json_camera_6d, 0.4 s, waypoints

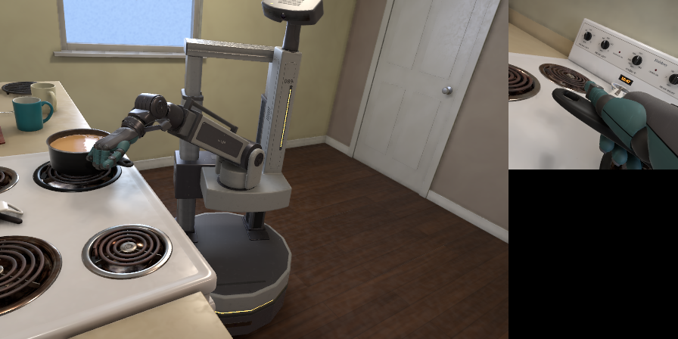R -359 23 941, -11 99 3, -59 -4 -81, 0, tips 64 96 79, 21 37 75, 5 35 73, -11 34 71, -29 50 84. Camera 510, 13 -89 -43
{"arm": {"position": [-0.359, 0.023, 0.941], "rotation": [0.801, 0.108, -0.588, -0.588, -0.037, -0.808], "gripper": 0.000, "thumb": [0.064, 0.096, 0.079], "index": [0.021, 0.037, 0.075], "middle": [0.005, 0.035, 0.073], "ring": [-0.011, 0.034, 0.071], "little": [-0.029, 0.050, 0.084]}}

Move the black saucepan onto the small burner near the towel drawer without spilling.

{"arm": {"position": [-0.360, 0.021, 0.940], "rotation": [0.807, 0.169, -0.566, -0.568, -0.040, -0.822], "gripper": 0.000, "thumb": [0.064, 0.095, 0.080], "index": [0.022, 0.037, 0.069], "middle": [0.005, 0.034, 0.068], "ring": [-0.011, 0.033, 0.066], "little": [-0.029, 0.048, 0.082]}}
